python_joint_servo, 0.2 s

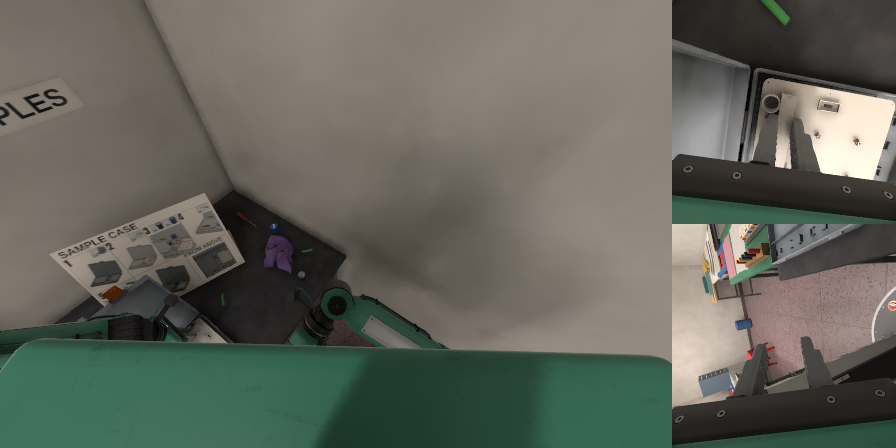R joints 9 12 -60 116 71 -86 18, 166 127 214, -64 58 -50, 46 -23 -86, 36. L joints 34 88 -100 118 30 -26 34, 266 454 60, 20 -13 -97, -53 -85 0, 14. Torso joints 817. Base. Camera 126 5 820, 60 1 -80, 2 -100 0
right.servo_j([0.159, 0.203, -1.045, 2.032, 1.233, -1.508, 0.309])
right.gripper.move(0.036)
left.servo_j([0.600, 1.528, -1.746, 2.058, 0.519, -0.449, 0.587])
left.gripper.move(0.014)
torso.move(0.817)
base.move(0.000, 0.000, 0.000)

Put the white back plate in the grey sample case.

left.servo_j([0.593, 1.519, -1.745, 2.053, 0.487, -0.461, 0.634])
left.gripper.move(0.000)
base.move(0.000, 0.000, -0.001)
